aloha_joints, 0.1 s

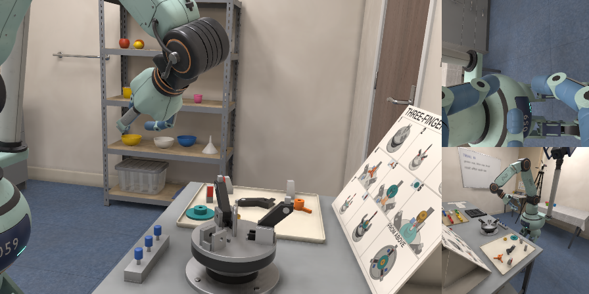R joints 9 18 107 30 97 25, 289 75 234, -61 57 -55, 37 -40 -84, 36, tips 0 -26 147, 23 13 147, -23 13 147. Torso joints 230. Base. Camera 595 -646 372, -18 95 -24, 98 20 4
[0.152, 0.317, 1.861, 0.518, 1.688, 0.444, 0.26, 0.000, -0.026, 0.147, 0.023, 0.013, 0.147, -0.023, 0.013, 0.147, 0.230, 0.000, 0.000, 0.000]

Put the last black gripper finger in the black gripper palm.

[0.048, 0.330, 1.796, 0.314, 1.701, 0.475, 0.26, 0.000, -0.026, 0.147, 0.023, 0.013, 0.147, -0.023, 0.013, 0.147, 0.230, 0.000, 0.000, 0.000]
